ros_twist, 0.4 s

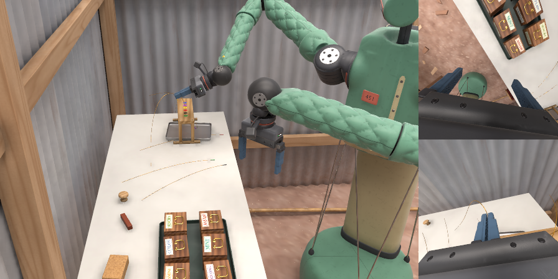R 453 -761 1009, 66 -63 -40, -69 -72 0, 2. L 782 -115 1092, 0 0 -100, 0 -100 0, 110. Camera 1665 442 1740, -67 -56 -49, -65 76 0

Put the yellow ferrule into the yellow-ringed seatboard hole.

right_twist: {linear: {x: -0.165, y: -0.050, z: -0.093}, angular: {x: -0.37, y: -0.36, z: -0.03}}
right_gripper: {position: 0.004}
left_twist: {linear: {x: -0.001, y: 0.001, z: 0.001}, angular: {x: 0.00, y: 0.00, z: 0.00}}
left_gripper: {position: 0.110}
